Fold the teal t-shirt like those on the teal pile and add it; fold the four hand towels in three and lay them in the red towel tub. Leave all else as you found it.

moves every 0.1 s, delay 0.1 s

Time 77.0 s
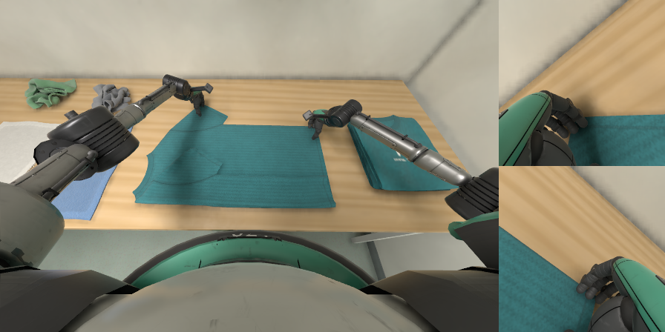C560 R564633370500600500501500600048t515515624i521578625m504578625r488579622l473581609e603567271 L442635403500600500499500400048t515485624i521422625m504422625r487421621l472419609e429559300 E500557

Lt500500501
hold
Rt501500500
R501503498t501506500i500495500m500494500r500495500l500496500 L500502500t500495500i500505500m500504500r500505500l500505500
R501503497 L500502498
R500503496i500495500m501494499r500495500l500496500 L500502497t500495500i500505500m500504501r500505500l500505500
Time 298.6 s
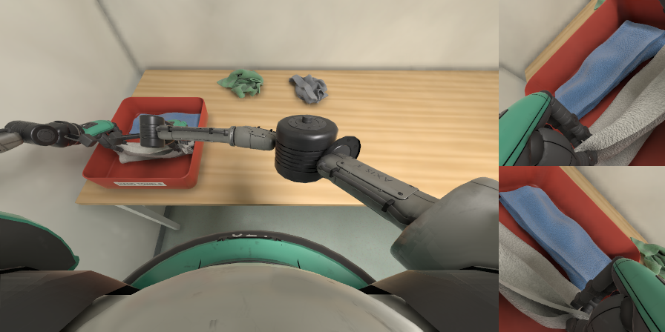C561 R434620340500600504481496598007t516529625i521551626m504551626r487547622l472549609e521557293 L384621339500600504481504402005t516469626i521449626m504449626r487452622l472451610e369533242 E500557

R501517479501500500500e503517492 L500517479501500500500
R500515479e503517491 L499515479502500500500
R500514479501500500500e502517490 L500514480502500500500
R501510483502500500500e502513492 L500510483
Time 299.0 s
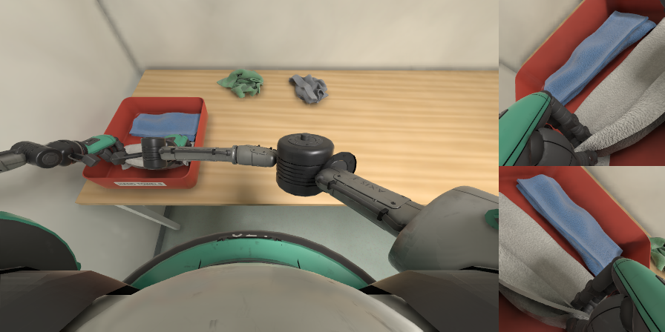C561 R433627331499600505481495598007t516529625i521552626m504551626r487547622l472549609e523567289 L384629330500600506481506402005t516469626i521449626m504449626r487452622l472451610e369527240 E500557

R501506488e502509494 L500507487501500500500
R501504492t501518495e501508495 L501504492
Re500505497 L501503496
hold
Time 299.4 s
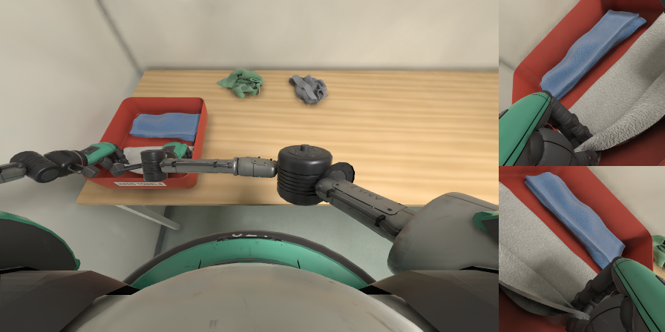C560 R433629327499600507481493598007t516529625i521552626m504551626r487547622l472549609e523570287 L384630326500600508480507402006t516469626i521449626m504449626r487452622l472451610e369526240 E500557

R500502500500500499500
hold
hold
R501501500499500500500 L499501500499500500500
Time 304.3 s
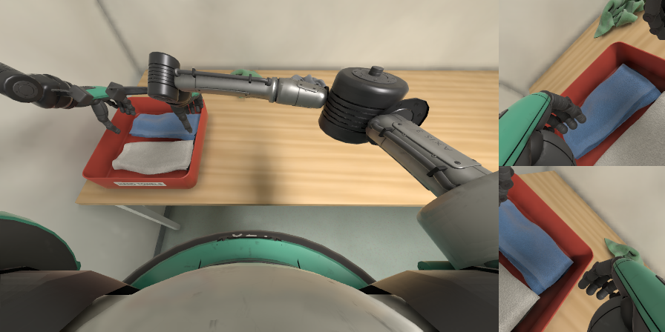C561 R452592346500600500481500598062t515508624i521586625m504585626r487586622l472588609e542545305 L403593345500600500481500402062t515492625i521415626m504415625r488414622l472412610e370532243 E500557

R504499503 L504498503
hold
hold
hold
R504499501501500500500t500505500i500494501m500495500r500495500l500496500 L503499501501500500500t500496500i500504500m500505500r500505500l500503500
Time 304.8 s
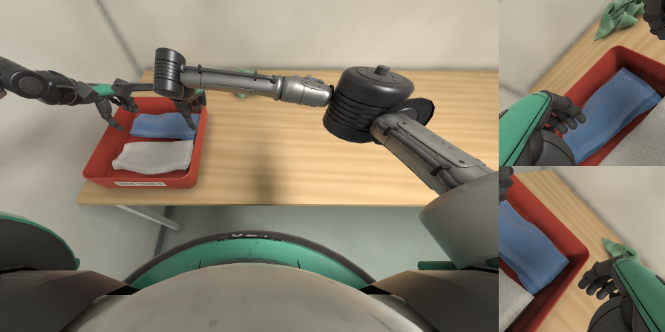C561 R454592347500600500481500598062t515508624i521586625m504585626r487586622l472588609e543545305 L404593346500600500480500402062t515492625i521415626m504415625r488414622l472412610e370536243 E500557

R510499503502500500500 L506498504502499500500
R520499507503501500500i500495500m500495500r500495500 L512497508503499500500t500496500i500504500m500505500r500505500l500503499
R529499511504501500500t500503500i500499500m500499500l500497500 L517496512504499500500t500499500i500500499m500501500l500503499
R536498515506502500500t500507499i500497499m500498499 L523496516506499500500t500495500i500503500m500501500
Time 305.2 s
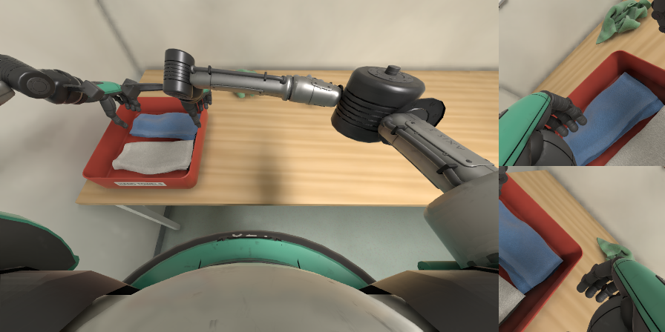C561 R461591350500600504482496598052t515513624i521580625m504580626r487581622l472584610e550545306 L408592349500600504482504402053t515488625i521419626m504420625r488420622l473417609e371543245 E500557

R540498517507502500500t501500500i500499500m500499500r500499500e537498500 L527496518507498500500t500499500i500502500
R542499518507502500500t500499500e538497498 L529497519507498500500t500498500m500501500
R542500519506502500500e537498496 L530497521507498500500
R541500520507502500500e535499494 L531498522508498500500
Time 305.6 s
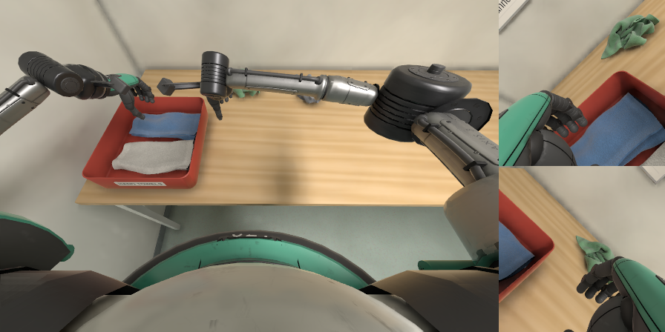C561 R476590357500599513484487598049t515515624i521579625m504579625r487580622l473582610e562545305 L418591356500599512484512402050t515486625i521421626m504421625r488420622l473418609e375552250 E500557

R540500520507501500500e533499492 L532499522508498499500
R540500521508502500500e531499491 L533500522508499499500
R540502521509502500500 L534501523509499500500
R539505522510502501500 L535505524510498500500t500501500
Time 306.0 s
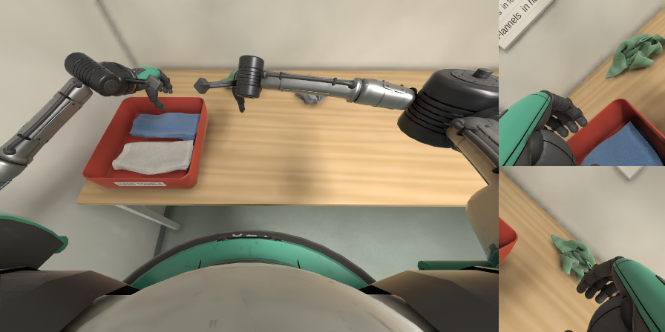C561 R493591366500597524487476596050t515514624i521579625m504579626r487580622l473582610e576544302 L432591366500597523486523404049t515485625i521421626m504421625r488420622l472418609e383564259 E500557

R538505523510502501500 L535505525511498499500
R537507523510502500500 L536507525511498499500
R535508523510502500500e519503489 L535508524510498499500
R530508521509501501500 L532508522509498500500
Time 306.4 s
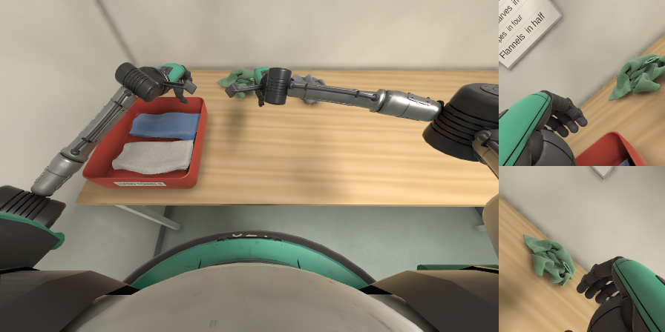C561 R508593376500593538489463592050t515514624i521579625m504579626r487580622l473582610e586546297 L447593377500593538489537408050t515486625i521421626m504421625r488420622l472418609e395574267 E500557

R525506518507501501500 L528507519508499500500
R518505513505501500500 L520505513505499500500
R511503508503501500500 L512503508503500500500
R504501503
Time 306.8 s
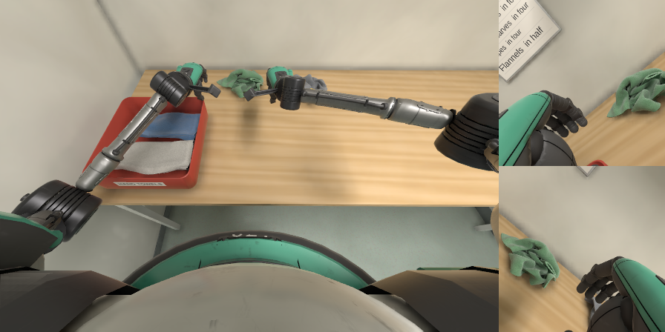C561 R518596384500589546491454588050t515514624i521579625m504579626r487580622l473582610e591548293 L458595385500589546490546412050t515486625i521421626m504421625r488420622l472418609e407580273 E500557

R501500501501500500500 L501500501501500499500
hold
hold
hold
B505498500
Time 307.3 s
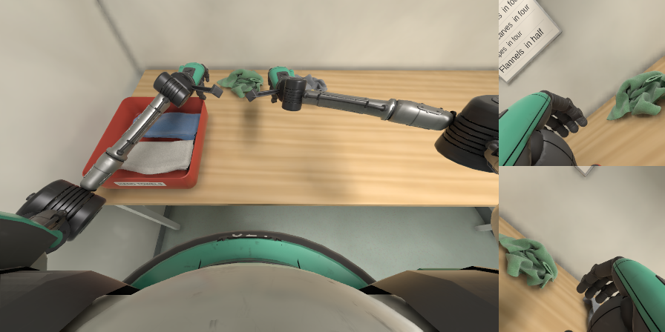C561 R518596384500588547491453588050t515514624i521579625m504579626r487580622l473582610e592548293 L458595385500588547491547412050t515486625i521421626m504421625r488420622l472418609e408580273 E500557

B514496500
B523495501
L501503504 B526494501
B524494500
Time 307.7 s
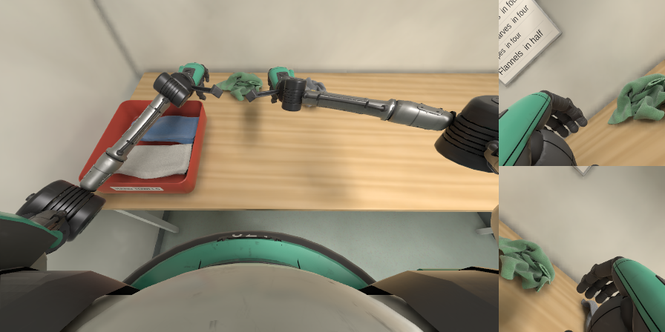C560 R518596384500588547491453588050t515514624i521579625m504579626r487580622l473582610e591548293 L458595385500588547491547412050t515486625i521421626m504421625r488420622l472418609e408580273 E500557

B517496500
hold
hold
hold
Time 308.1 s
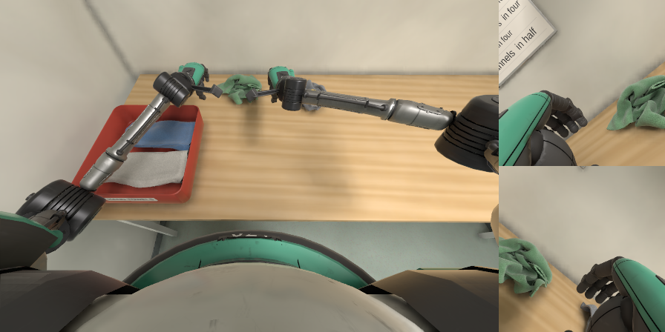C561 R518596384500588547491453588050t515514624i521579625m504579626r487580622l473582610e591548293 L458596385500588547491546412050t515486625i521421626m504421625r488420622l472418609e408580272 E500557

hold
hold
hold
hold
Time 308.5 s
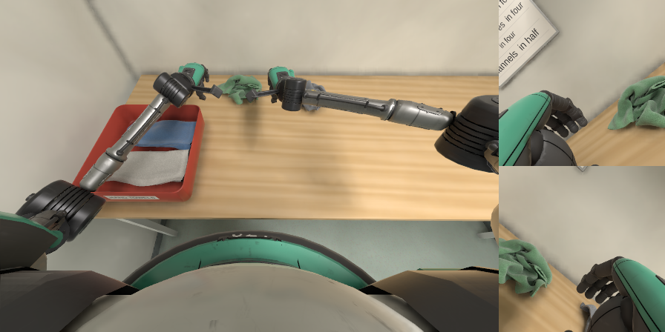C561 R518596384500588547491453588050t515514624i521579625m504579626r487580622l473582610e591548293 L458596385500588547491547412050t515486625i521421626m504421625r488420622l472418609e408580273 E500557

hold
hold
hold
R504498499499500501500t500499500i500501500m500501500r500501500l500501500 L502499501500501501500t500499500i500501500m500501500r500501500l500503500
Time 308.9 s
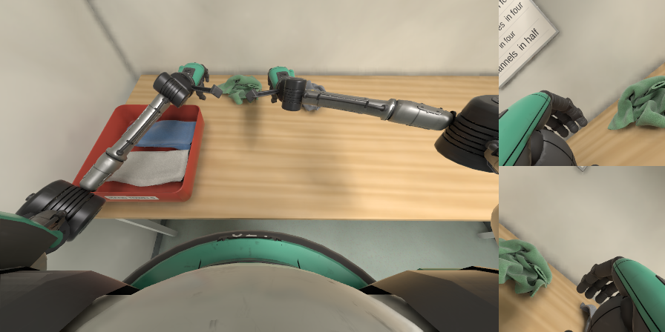C560 R518596384500588547491453588050t515514624i521579625m504579626r487580622l473582610e592548294 L458595385500588547491547412050t515486625i521421626m504421625r488420622l472418609e408580273 E500557

R508495497498500503500t500497500i500503500m500503500r500503500l500503500 L505499502500503502500t500495500i500505500m500505500r500505500l500506500
R516490493497500506500 L510497503501506504500i500505500m500505500l500507500
R523486489495500508500 L514496503502509507500t500495500i500505500m500505500r500505500l500506500
R530482486494500510500 L518495504502512509500t500496500i500505500m500505500r500505500
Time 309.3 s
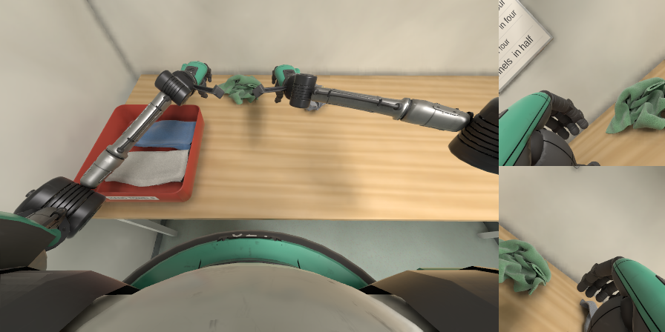C561 R523593382495590544494456590054t515512624i521581625m504582626r487582622l472585610e596547291 L461595386499588548484547413042t515482625i521425626m504425625r488424622l472424609e408579274 E500557

R532479485493500512500 L520495505502513509500t500496500
R532480485492500513500 L521494506503514509500t500497499m500501499
R531480486492500513500e527481473 L521495506503514509500t501492498i500505499m500502499
R530481486492500513500 L520494506502514510500t500499500i500501500m500501500
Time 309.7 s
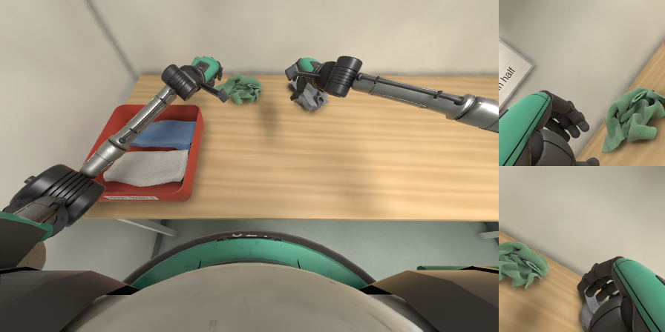C561 R537584375477591533502466594055t515512624i521582625m504582626r487583622l472585610e611540278 L470593389497586552458546422031t515476624i521430625m504429625r488429622l472427609e408575280 E500557

R529480486493500512500 L520494506502514510500m500500501
R528481485493500512500 L521494505502514510500
R527482486492500512500 L521495505502514509500i500499500
R526482486492500513500 L521494506502514509500
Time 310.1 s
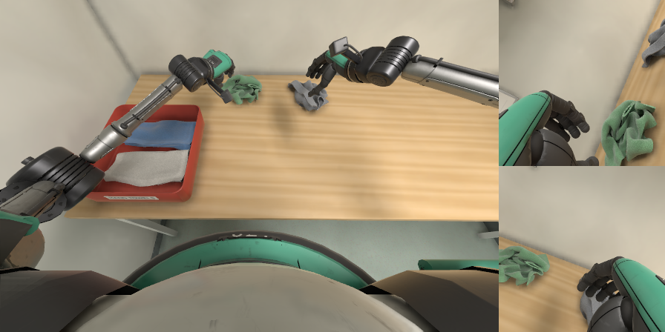C561 R548576368461589524507477597055t515512624i521582625m504582626r487583622l472585610e619534266 L479590392495584555437540433032t515477624i521430626m504429626r488429622l472427609e410569287 E500557

R524482486493500513500 L521494506503514509500
R522483486494501512500 L521494505503514509500
R521484485496501511500 L520495505502514510500
R520484485498501510500 L520495506502514510500
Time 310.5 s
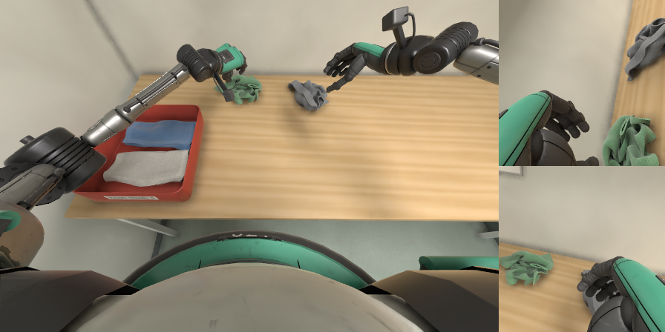C561 R556570363448583517510486598055t515512624i521582625m504582626r487583622l472585610e622531258 L486588394495581558422534447032t515477624i521430625m504429626r488429622l472427609e412564291 E500557

R520484486498501510500 L521494506502514509500
R519484486497501510500 L520494505502514509500
R519484486497501510500 L520494505502514510500
R517485486498501510500 L520495506502514510500
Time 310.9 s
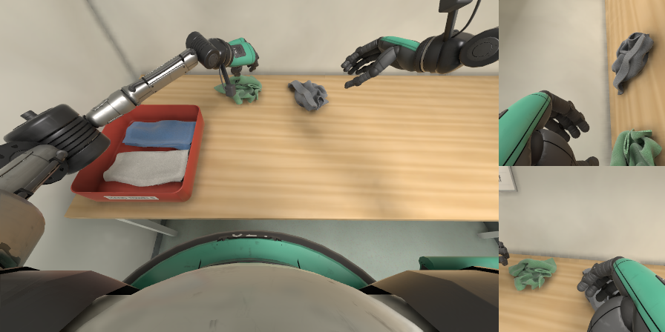C561 R565562356435575516514491599055t515512624i521582625m504582626r487583622l472585610e625529245 L496586397496578562408521468032t515477624i521430625m504429626r488429622l472427609e419555299 E500557

R516486486498501511500 L521494506503514509500
R516486486498501511500 L520495506503514509500
R515486487498501510500 L520495505502513510500
R512487488498501509500 L518495504502512509500
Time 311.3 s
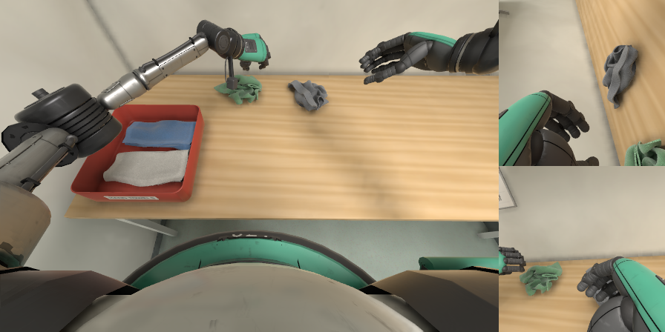C561 R571556350425564515517496599055t515512624i521582625m504582626r487583622l472585610e626527237 L505584400498576565401509488032t515477624i521430625m504429626r488429622l472427609e428549303 E500557

R509489490498501508500 L516495504502511507500
R506492493499500506500 L511497503501508505500
R504495496499500503500 L507497502501505504500
R502498498
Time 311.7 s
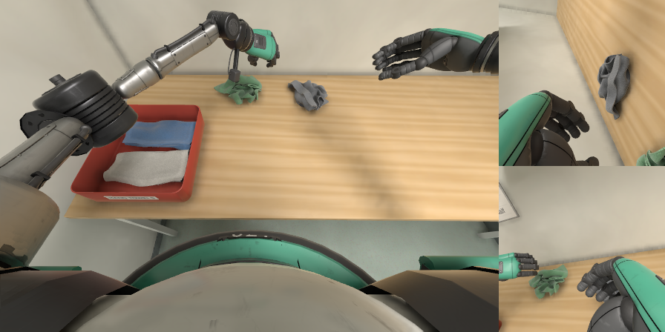C561 R573552347420558515518499598055t515512624i521582625m504582626r487583622l472585610e626527233 L510583401500575567400501499032t515477624i521430625m504429626r488429622l472427609e434547305 E500557

R500499499500500501500
hold
L500500500
R500500500
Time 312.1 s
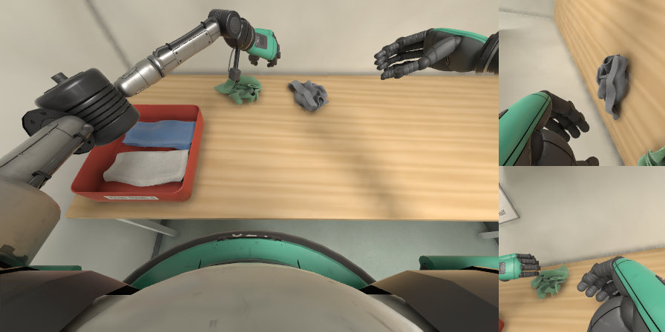C561 R574552347419557515518500598055t515512624i521582625m504582626r487583622l472585610e626526232 L510583401500574567400500500032t515477624i521430625m504429626r488429622l472427609e435546305 E500557

R500504500e500504501 L500505500e500507500
R500511500e500508501 L500512500e501520500
R500520501499500500500e500514501 L500521500e502532500
R500526501e500516502 L500526501e502536500
R500526501e500516501 L500527501499500500500e501535501
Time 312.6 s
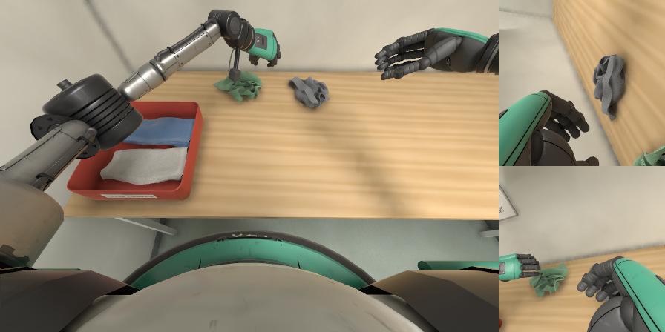C561 R574553346419557514518501598055t515512624i521582625m504582626r487583622l472585610e626526232 L510584400500574567400500500032t515477624i521430625m504429626r488429622l472427609e436553304 E500557

R500524500e499516501 L500525500e500534502
R500521500e499518501 L499522500e498532503
R500520500e499518500 L499520500e497530503
R500521500e499517500 L499521500e497530503
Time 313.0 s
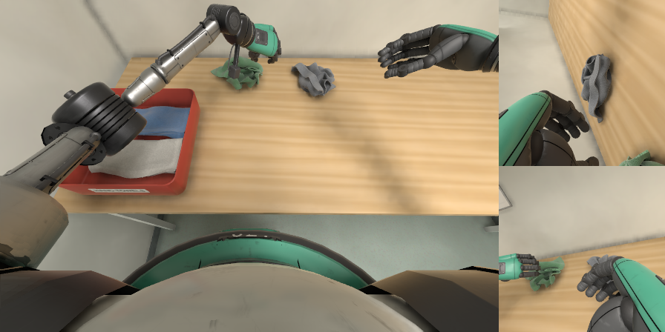C563 R574554343419557514518501598055t515512624i521582625m504582626r487583622l472585610e626522229 L510585397500575566400500500032t515477624i521430625m504429626r488429622l472427609e435554301 E500557

R499521500e499517500 L500520500e498530503
R499520499e499517500 L500520500e498530503
R500518499e499516499 L500518500e497529504
R500518499e498516500 L500519500e497531504
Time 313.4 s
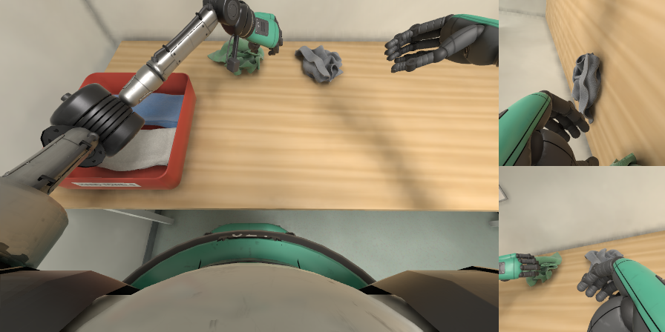C565 R574553339419557514518501598055t515512624i521582625m504582626r487583622l472585610e626519225 L510583393500575566400500500032t515477624i521430625m504429626r488429622l472427609e434557299 E500557

R500516499e498517499 L500515500501500500500e497531505
R500510499e498515498 L500509499e498527505
R500502499501500500500 Le499514502
L500497499
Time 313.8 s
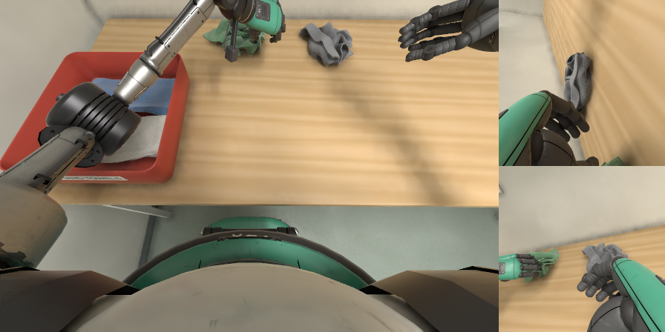C568 R574548334419557514518501598055t515512624i521582625m504582626r487583622l472585610e625515220 L510579388500575567400500501032t515477624i521430625m504429626r488429622l472427609e433558296 E500557

hold
hold
hold
L500504502
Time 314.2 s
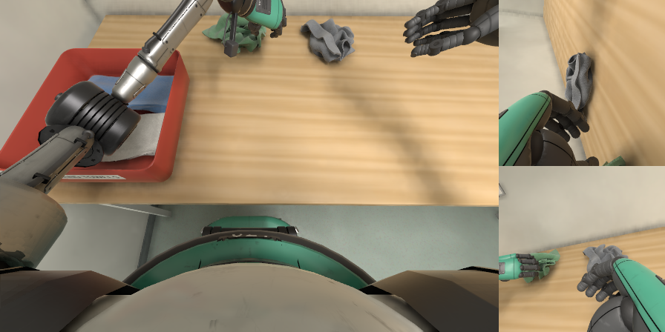C568 R574547334419557515518500598055t515512624i521582625m504582626r487583622l472585610e625515220 L510577388500574567400500501032t515477624i521430625m504429626r488429622l472427609e433558297 E500557

L500505504
L501509506
L503512509
L503516512
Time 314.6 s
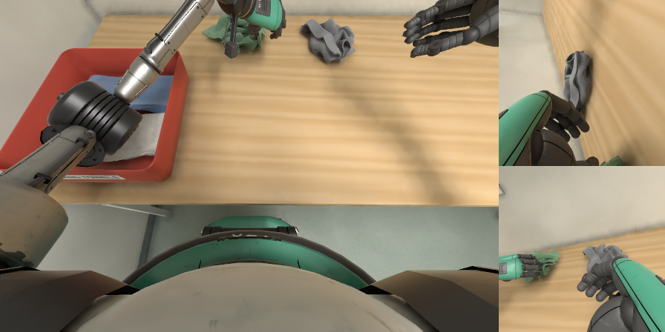C568 R574547334419557515518500598055t515512624i521582625m504582626r487583622l472585610e625515219 L510580390500575567400500500032t515477624i521430625m504429626r488429622l472427609e436558297 E500557

L503517514
L503517514
L503516514
L503515513
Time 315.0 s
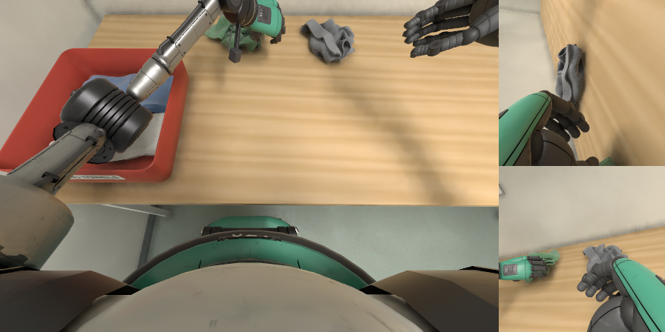C568 R574547334419557515518500598055t515512624i521582625m504582626r487583622l472585610e625515219 L511587395500575567400500501032t515477624i521430625m504429626r488429622l472427609e440557297 E500557

L503514510
L502510507
L501506505
hold
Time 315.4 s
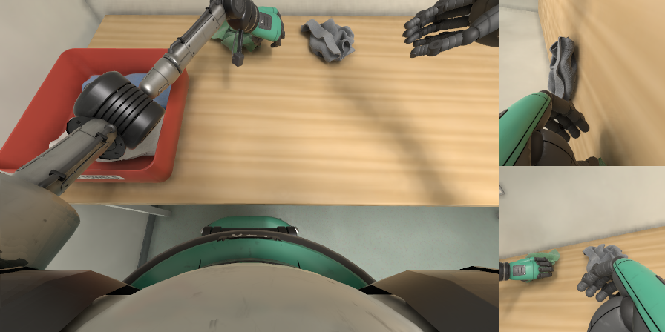C568 R574547334419557515518500598055t515512624i521582625m504582626r487583622l472585610e624515219 L512592399500575567400500500032t515477624i521430625m504429626r488429622l472427609e446555298 E500557

hold
hold
L499502501501499499500
L498504503
